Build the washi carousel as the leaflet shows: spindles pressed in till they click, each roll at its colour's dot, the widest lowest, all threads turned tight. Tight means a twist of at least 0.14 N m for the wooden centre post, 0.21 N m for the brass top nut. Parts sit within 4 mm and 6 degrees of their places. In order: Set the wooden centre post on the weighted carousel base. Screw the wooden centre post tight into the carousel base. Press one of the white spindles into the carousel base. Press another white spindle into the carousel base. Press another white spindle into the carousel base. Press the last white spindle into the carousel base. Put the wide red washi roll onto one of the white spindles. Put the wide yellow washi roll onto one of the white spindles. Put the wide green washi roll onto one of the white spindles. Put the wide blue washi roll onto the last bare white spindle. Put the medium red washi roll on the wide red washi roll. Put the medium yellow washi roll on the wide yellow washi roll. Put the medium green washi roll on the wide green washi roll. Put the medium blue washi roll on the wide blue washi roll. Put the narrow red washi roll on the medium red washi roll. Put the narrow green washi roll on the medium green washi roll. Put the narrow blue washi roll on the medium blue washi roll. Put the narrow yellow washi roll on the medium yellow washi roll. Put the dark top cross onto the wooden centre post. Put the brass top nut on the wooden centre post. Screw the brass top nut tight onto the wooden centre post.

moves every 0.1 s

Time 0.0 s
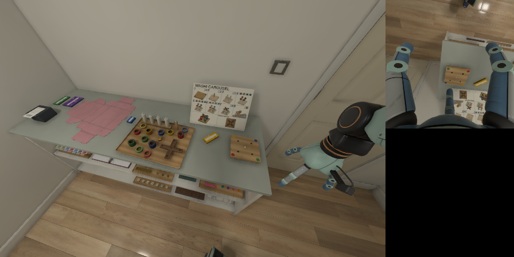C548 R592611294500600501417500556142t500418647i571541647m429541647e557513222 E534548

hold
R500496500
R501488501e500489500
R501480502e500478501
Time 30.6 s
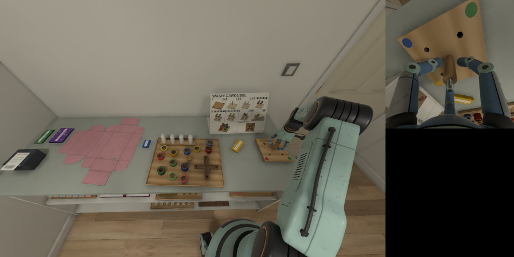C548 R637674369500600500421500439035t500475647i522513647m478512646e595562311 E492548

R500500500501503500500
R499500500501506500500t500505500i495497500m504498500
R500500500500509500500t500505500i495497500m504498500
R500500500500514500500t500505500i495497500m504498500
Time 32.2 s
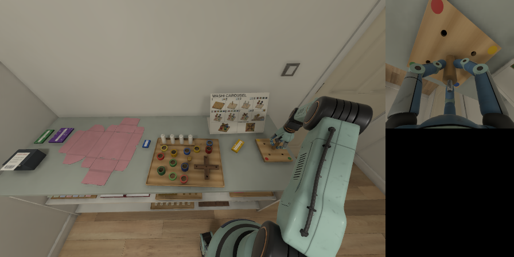C548 R637674369501600501503499600018t500483646i515508646m485509646e595562311 E492548

R500500500500554500500
R500500500500553500500
R500499500500552500500
R501499500500552500500
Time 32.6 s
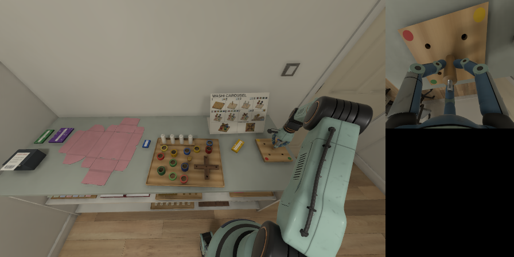C548 R637674369501600500575499567018t500484646i515508646m485509646e595562311 E492548

R501499500500553500500
R500499499501554500500
R500499499501553500500
R500500500500553500500
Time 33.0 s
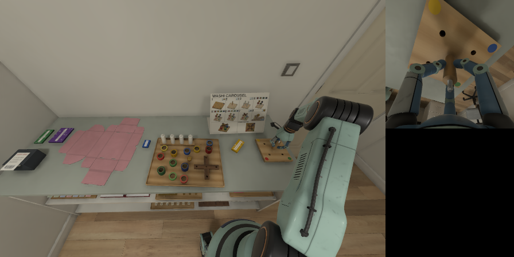C548 R637675369500600501600500502018t500484646i515508646m485509646e595562311 E492548

R500499500500553500500
R500499499500552500500
R500500499500553500500
R500499499500553500500
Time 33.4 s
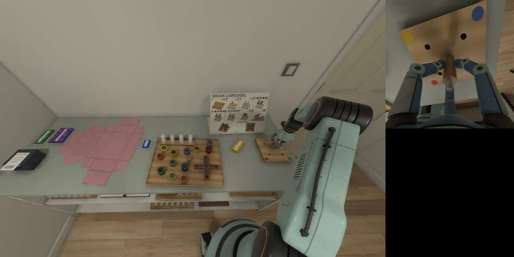C548 R637675369500600501564500423018t500483646i515508646m485509646e595562311 E492548

R500499499500552500500
R500499499500552500500
R500499499500553500500
R500499500500548500500
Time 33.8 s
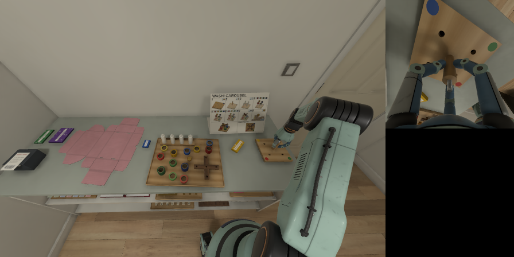C548 R637675369500600501489501401018t500483646i514508646m485509646e595562311 E492548

R500499500500531500500
hold
Rt500512494i484491491m515491492
R499499500500500500500t500510495i487492493m512493493
hold
Rt500508497i490494495m509494496
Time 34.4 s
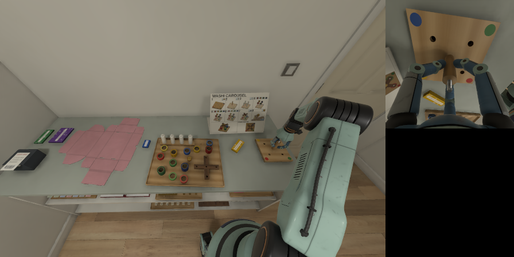C548 R637675369500600501462501407018t500483646i515508646m485509646e595562311 E492548

R500499500500497500500t500503499i496498499m503498499
R500499500500493500500t500499500i501501500m499501500
R500500500500489500500t500497500i503502500m498502500
R500500500500484500500t500495499i504502499m496503499
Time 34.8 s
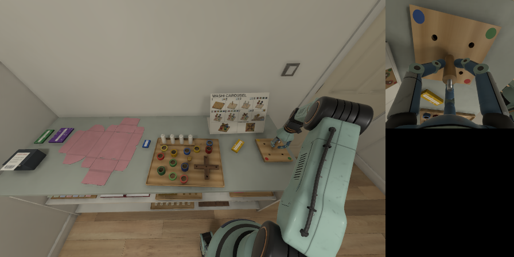C548 R637674369500600501469501405021t500482647i516509647m483509646e595562311 E492548

R500500500500469500500t500495500i505503500m495503500
R500500500500455500500i504502500m497502500
R500500499500450500500i502501500
R500500499500447500500
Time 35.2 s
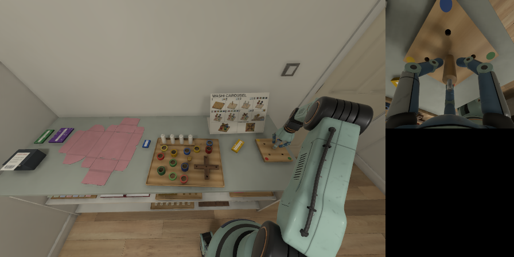C548 R637674369500600501531501405032t500476647i521512647m479512646e595562311 E492548

R500500500500448500500
R500500500500447500500
R500500500500448500500
R500500500500448500500
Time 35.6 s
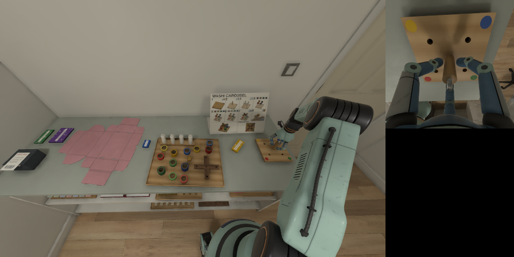C548 R637674369500600501585500448032t500476647i521512646m480512646e595562311 E492548

R500500500500448500500
R500500500500448500500
R500500500500448500500
R500500500500448500500
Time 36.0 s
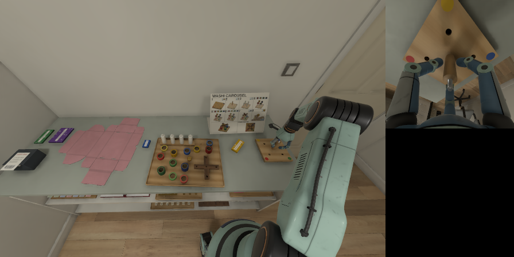C548 R637674369500600501597499524032t500476647i521512646m480512646e595562311 E492548

R500500500500447500500
R500500500500448500500
R500500500500447500500
R500500500500447500500
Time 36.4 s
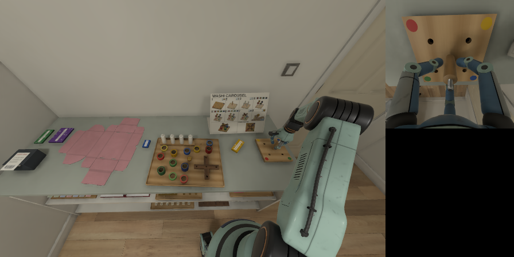C548 R637674369500600501542499591032t500476647i521512646m480512646e595562311 E492548

R500500500500448500500
R500500500499449500500
R500500500499448500500
R500500501500447500500
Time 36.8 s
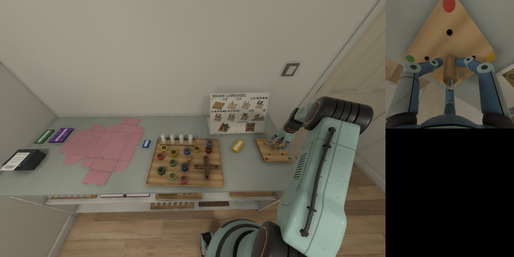C548 R637674369500600500465500594032t500476647i521512646m480512646e595562311 E492548

R500500500500447500500
R500500500500447500500
R500500500500449500500
R500500500500448500500
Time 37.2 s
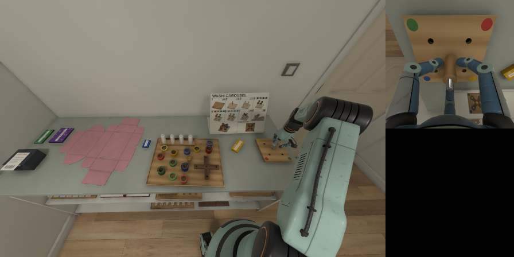C548 R637674369500600500408500540032t500476647i521512646m480512646e595562311 E492548

R500500500500447500500
R500500500500448500500
R500500500500449500500
R500500500500451500500
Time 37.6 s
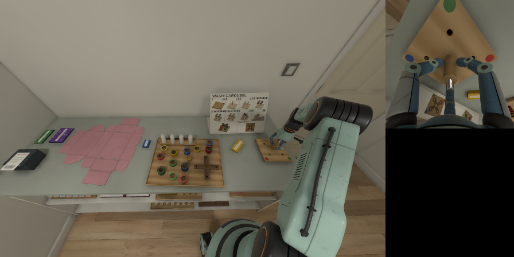C548 R637674369500600500404500472032t500476647i521512646m480512646e595562311 E492548

R500500500500469500500
R500500500500490500500
hold
hold
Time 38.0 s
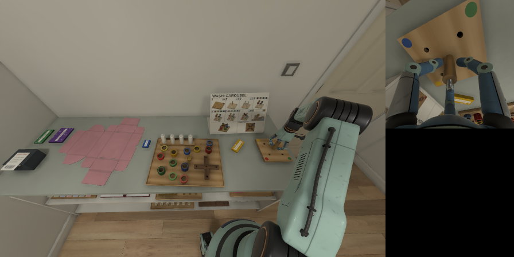C548 R637674369500600500421500439032t500476647i521512646m480512646e595562311 E492548

R500500500501503500500t500505500i496498500m503498500
R500500500501506500500
R500500500500509500500t500505500i496498500
R500500500500514500500t500505500i496498500m503498500
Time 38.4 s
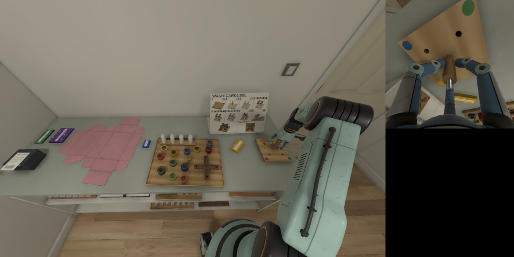C548 R637674369500600501417501444025t500480647i518510647m482511646e595562311 E492548

R500500500500529500500t500501500i496498500m503498501
R500500500500544500500i499500500m503498501
R499501500500551500500t500502499i499499499m500499500
R499500500500553500500t500508497i492495496m507496496
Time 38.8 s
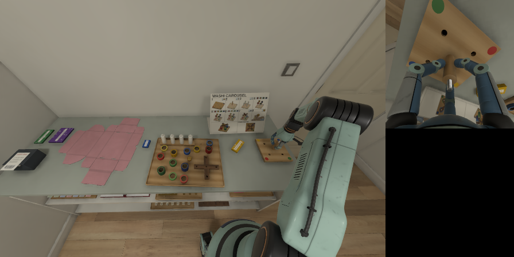C547 R637675369500600501400500502022t500481647i516509647m484510647e595562311 E492548

R500500500500552500500t500514494i485491492m514491492
R500500500500553500500t500517492i481489489m518489489
R500500500500553500500i481490489
R500500500500553500500
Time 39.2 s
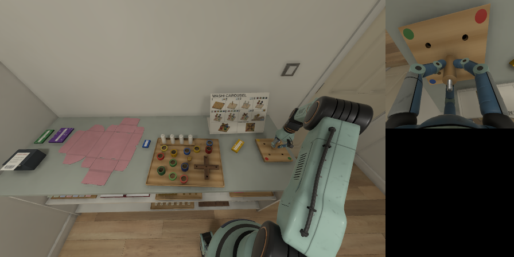C548 R637675369501600501431500573018t500484646i515508646m485509646e595562311 E492548

R500500500500553501500
R500500500500553501500
R500500500500553500500
R500500500500552500500
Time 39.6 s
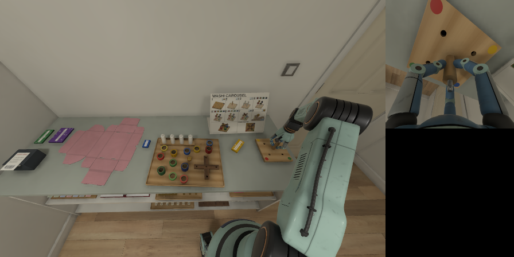C548 R637675369500600500504500600018t500484646i515508646m485509646e595562311 E492548

R500500500500553500500
R500500500500552500500
R500500500500552500500
R500500500500553500500
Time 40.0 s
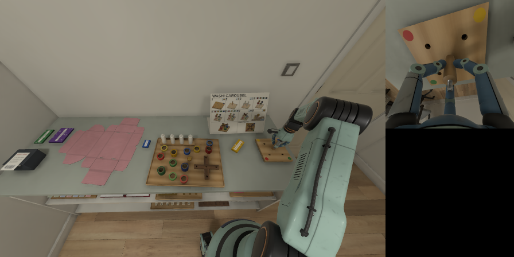C548 R637675369500600500575500567018t500484646i515508646m485509646e595562311 E492548

R500500500500553500500
R500500500500554500500i482491489m516488489
R500500499500553500500
R500500499500553499500
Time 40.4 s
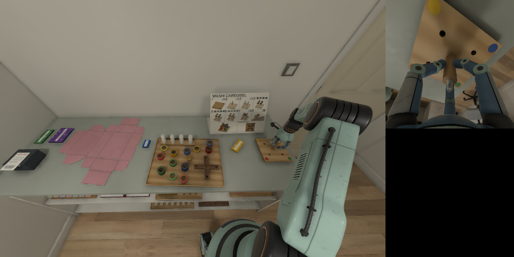C548 R637675369500600501600500502018t500484646i515508646m485509646e595562311 E492548

R500499499500552499500
R500499499500553500500
R500500499500552500500
R500500499500552500500
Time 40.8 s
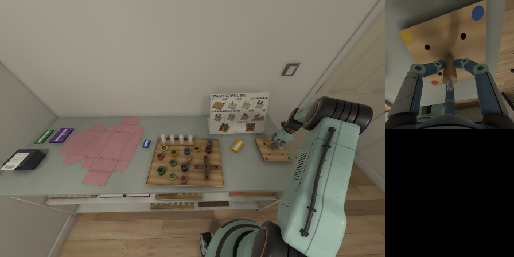C548 R637675369500600501571500429018t500484646i515508646m486509646e595562311 E492548

R500499499500552500500
R500499499500554500500
R500500499500552500500
R500500499500549500500
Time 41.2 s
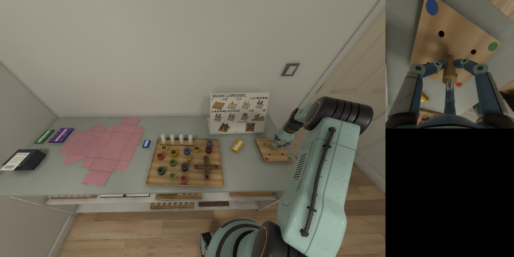C548 R637675369500600501498501400018t500484647i515508646m485509646e595562311 E492548

R500499499500530500500
hold
R500499500499501500500
hold
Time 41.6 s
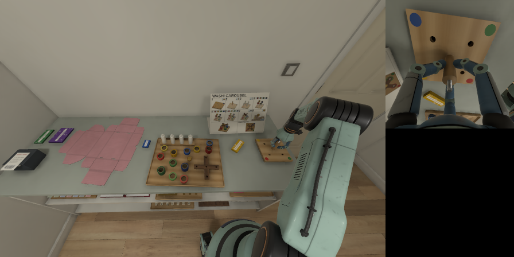C548 R637675369500600501462501407018t500484646i514508646m485509646e595562311 E492548

R499499499500500500500t500513494i485493493m513489492
Rt500511495i488494494m510491493
Ri486494494m511490493
R500500500500499500500t500510496i489495495m509492495
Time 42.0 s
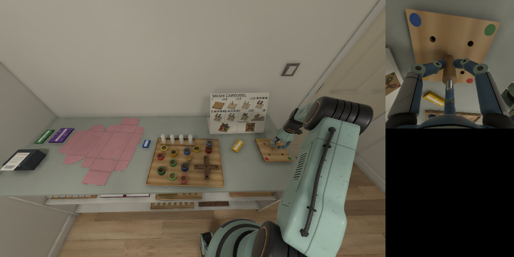C548 R637675369500600501462501408018t500483647i515508646m485508646e595562311 E492548

R500500500500497500500t500503498i496498498m503497498
R500499500500494500500t500499500i501500500m499501500
R500500500500489500500t500497500i503501500m498502500
R500500500500483500500t500495500i505502500m497503500
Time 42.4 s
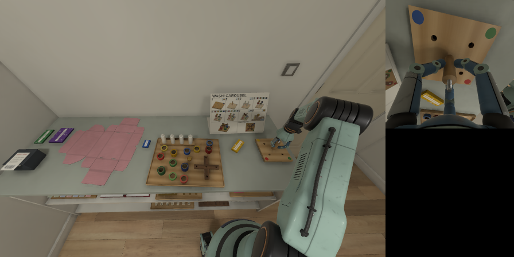C548 R637675369500600501471501404022t500481647i516509647m483509646e595562311 E492548

R499500500500469500500t500494500i505503500m496503500
R500500500500455500500t500496500m497502500
R500500500500448500500t500499500
R500500500500447500500
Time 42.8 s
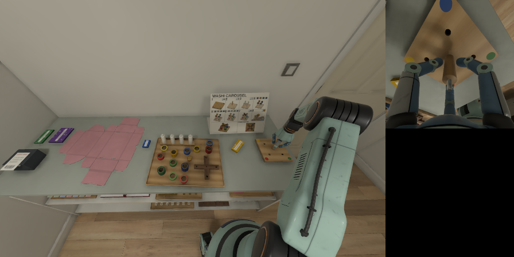C548 R637675369500600501531501405032t500476647i521512647m479512646e595562311 E492548

R500500500500448500500
R500500500500447500500
R500500500500449500500
R500500500500448500500
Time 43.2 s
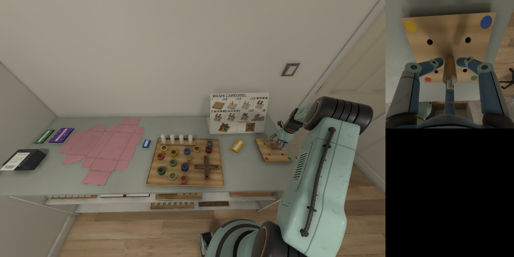C548 R637675369500600501590500456032t500476647i521512647m479512646e595562311 E492548

R500500500500448500500
R500500500500448500500
R500500500500448500500
R500500500500447500500
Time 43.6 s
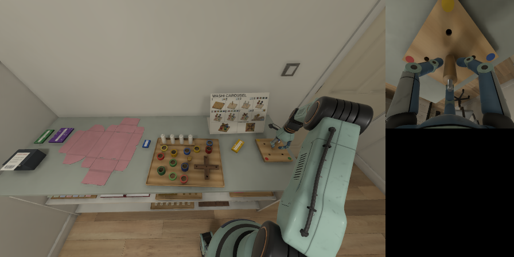C548 R637675369500600501597499524032t500476647i521512647m479512646e595562311 E492548

R500500500500448500500
R501500500500448500500
R501500500500447500500
R500500500500448500500
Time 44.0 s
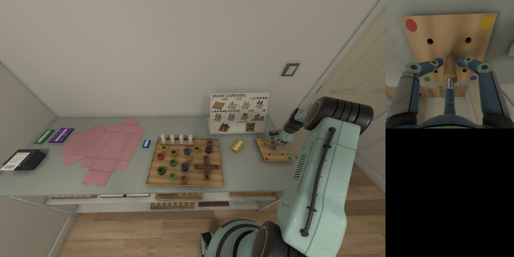C548 R637675369500600501542499591032t500476647i521512647m479512646e595562311 E492548

R499500500500447500500
R500500500500448499500
R500500500500448499500
R500500500499448500500
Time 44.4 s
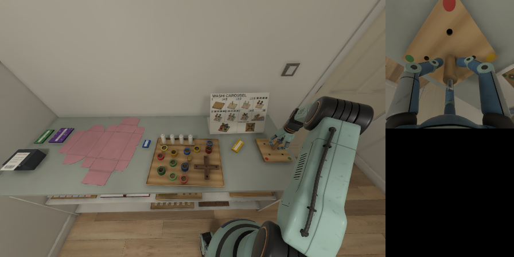C548 R637675369500600501464499593032t500476647i521512647m479512646e595562311 E492548

R500500500499448500500
R500500500500448500500
R500500500500447500500
R500500500500448500500
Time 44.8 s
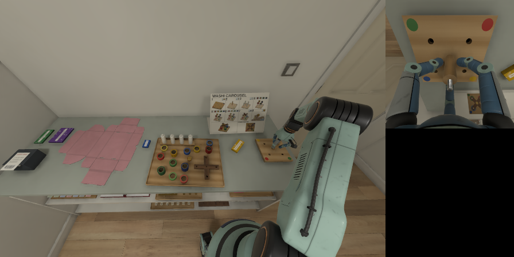C548 R637675369500600501413500549032t500476647i521512647m479512646e595562311 E492548

R500500500500448500500
R500500500500447500500
R500500500500447500500
R500500500500452500500
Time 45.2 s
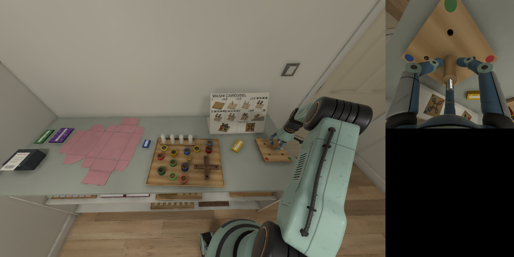C548 R637675369500600501408500462032t500476647i521512647m479512646e595562311 E492548

R500500500500470500500
R500500500500490500500
hold
R500500500500500500500
hold
Rt500506500i496497500m503498501
